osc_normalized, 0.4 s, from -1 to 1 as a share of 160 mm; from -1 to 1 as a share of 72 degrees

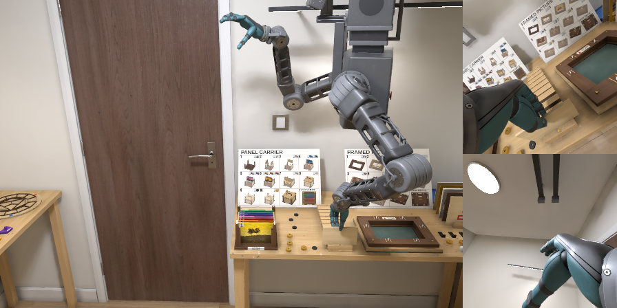R 503 91 879, 53 77 -34, 48 6 88, 96, tips 15 -12 123, 21 106 124, 4 106 125, -13 107 122. L 46 102 112, 0 0 -100, -29 96 0, 2, tips 15 -36 125, 22 -53 126, 4 -54 125, -13 -52 122. Base. Camera -78 1636 992, 34 -87 -35, -94 -35 -3

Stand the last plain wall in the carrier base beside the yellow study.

[0.000, 0.000, 0.000, 0.000, 0.000, 0.000, -1.00, 0.000, 0.000, 0.000, 0.000, 0.000, 0.000, 0.000, 0.000, 0.000, 0.000, 0.000, 0.000, 0.320, 0.101, 0.343, -0.007, -0.003, 0.006, 1.00, 0.000, 0.000, 0.000, 0.000, 0.000, 0.000, 0.000, 0.000, 0.000, 0.000, 0.000, 0.000, 0.000, 0.000, 0.000]
